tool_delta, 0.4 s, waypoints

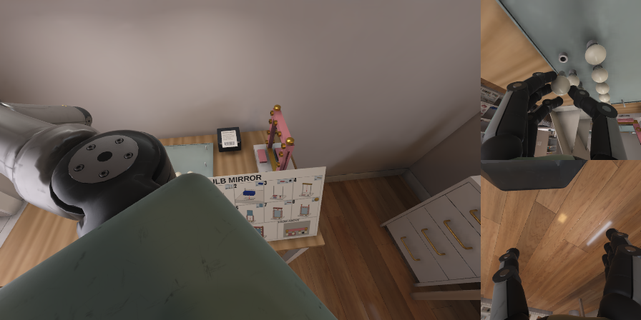R 264 1115 -311, 8 99 -9, 73 1 69, 126, tips 0 -79 143, 23 77 145, 0 78 144, -23 78 145. L -448 671 389, 39 89 -23, 45 3 89, 23, tips 0 20 144, 23 -15 147, 0 -21 147, -23 -2 144. Base. Head 49 53. Camera 1526, 0 80 60, 100 0 0

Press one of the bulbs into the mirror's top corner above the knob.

R500500500t500499499i500500500m500500500r500500500 L496502496500500501485t500491497i500508497m500509497r500500501 B500500500 E500500
